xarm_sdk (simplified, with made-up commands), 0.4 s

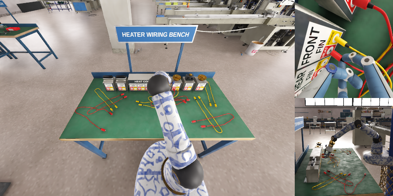R 687 5 38, 43 -3 -90, -90 4 -43, 14, tips 0 27 98, 10 -2 141, -8 -1 141. Base. Head 0 49. Camera 18 151 710, 66 0 -75, 0 -100 0
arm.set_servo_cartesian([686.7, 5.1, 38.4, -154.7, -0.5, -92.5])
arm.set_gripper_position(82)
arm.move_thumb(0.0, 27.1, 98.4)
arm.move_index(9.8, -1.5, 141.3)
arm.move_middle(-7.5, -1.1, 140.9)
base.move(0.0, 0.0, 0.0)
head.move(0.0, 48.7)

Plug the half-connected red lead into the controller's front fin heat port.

arm.set_servo_cartesian([689.7, 4.8, 38.5, -154.5, -0.5, -92.5])
arm.set_gripper_position(0)
arm.move_thumb(0.0, 27.0, 98.4)
arm.move_index(-1.8, -2.3, 135.6)
arm.move_middle(3.7, -3.7, 134.0)
